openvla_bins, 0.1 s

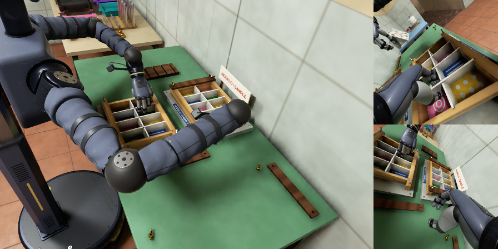R 94 39 891, -9 73 68, -3 -69 73, 30, tips 15 24 124, 24 69 125, 6 69 125, -10 40 66, -21 39 60. L -202 -67 1139, -5 76 65, -42 -61 67, 17, tips 15 -31 124, 24 -63 125, 6 -63 125, -10 -40 66, -22 -39 59. Base. Camera 801, 9 -73 -68

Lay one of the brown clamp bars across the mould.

129 129 128 128 129 129 96 128 125 128 128 132 128 128 132 128 128 128 128 128 128 128 128 127 127 128 128 128 44 128 128 128 128 128 128 128 128 128 128 128 128 128 128 128 128 128 128
